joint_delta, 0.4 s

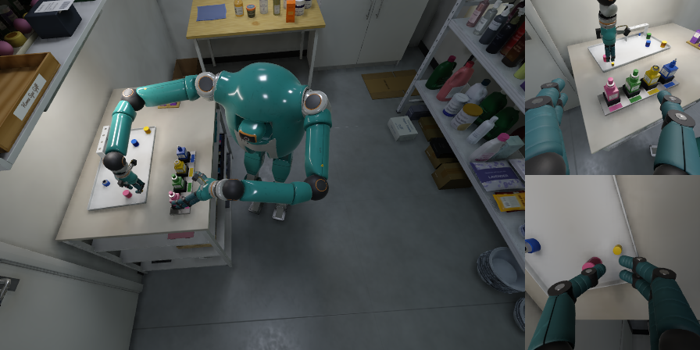R joints 68 81 -59 89 81 -87 -73, 492 -472 913, 2 -20 -98, -13 97 -20, 18, tips 0 -18 145, 12 17 147, -12 17 146. L joints 79 33 -48 92 -82 51 -123, 479 -147 1063, 0 -88 -47, -100 4 -7, 126, tips 0 75 145, 12 -74 147, -12 -74 147. Torso joints 467. Base. Camera 793 305 1874, -48 -21 -85, -32 95 -5

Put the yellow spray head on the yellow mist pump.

R454520544486563542899501t500500500i500501500m500500500 L499499500499500500499500t500499501 B500500500
